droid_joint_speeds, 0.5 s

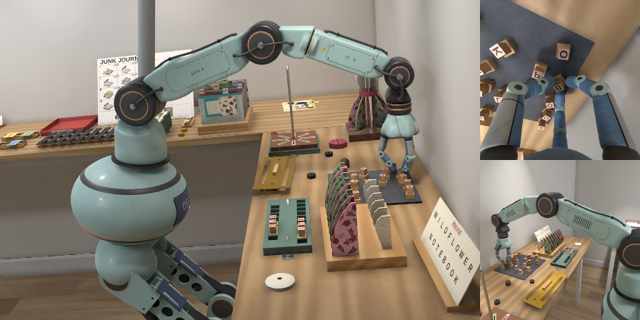R joints 1 55 50 1 66 4, 649 -10 40, 0 1 -100, 100 -9 0, 23, tips 0 -19 147, 16 10 147, -17 9 147. Torso joints 228. Base. Camera 525 -1549 604, -18 93 -31, 98 16 -11

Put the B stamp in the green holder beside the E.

[0.00, 0.00, 0.00, 0.00, 0.00, 0.00, 1.00, 0.000, 0.012, -0.001, -0.012, -0.008, 0.000, 0.010, -0.006, 0.000, 0.000, 0.000, 0.000, 0.000]
